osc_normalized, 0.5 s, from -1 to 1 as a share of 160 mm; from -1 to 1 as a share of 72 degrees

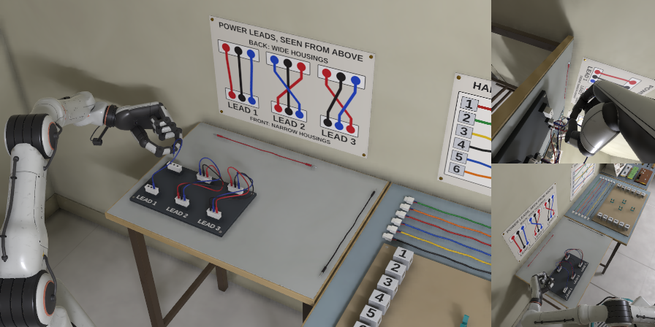R 635 300 874, 10 -93 -36, 99 11 0, 0, tips 25 56 155, 27 74 157, 9 64 89, -14 61 79, -31 59 72. Base. Camera -66 -1007 2030, 45 62 -64, 78 -62 -6

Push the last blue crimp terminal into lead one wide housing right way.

[0.001, -0.018, -0.071, 0.001, 0.001, -0.003, 1.00, -0.004, -0.026, 0.012, -0.007, 0.024, 0.018, 0.000, 0.000, 0.000, 0.000, 0.000, 0.000, 0.000, 0.000, 0.000, 0.000, 0.000, 0.000]
